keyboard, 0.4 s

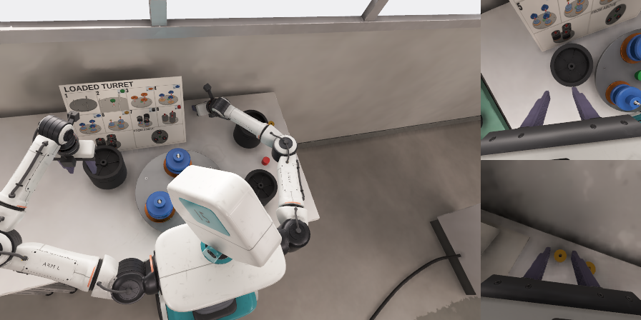R 54 1176 820, -28 80 53, 88 0 47, 54. L -322 992 389, -1 100 0, 100 1 8, 57. Base. Camera 1196, 19 89 42, 98 -20 0

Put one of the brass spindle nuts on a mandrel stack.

R> x33
